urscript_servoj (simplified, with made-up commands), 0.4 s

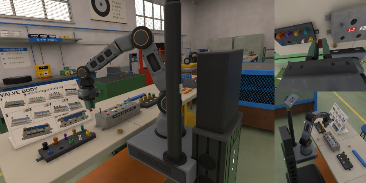R joints -31 14 106 1 59 29, 422 221 996, 1 1 -100, 2 -100 -1, 15. Torso joints 465. Base. Camera -321 617 1262, 67 -70 -24, -73 -68 -7
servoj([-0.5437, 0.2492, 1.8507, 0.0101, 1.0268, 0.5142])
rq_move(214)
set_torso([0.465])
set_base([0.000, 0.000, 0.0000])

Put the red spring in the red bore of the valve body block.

servoj([-0.3359, 0.2033, 1.9079, -0.0001, 1.0140, 0.3120])
rq_move(255)
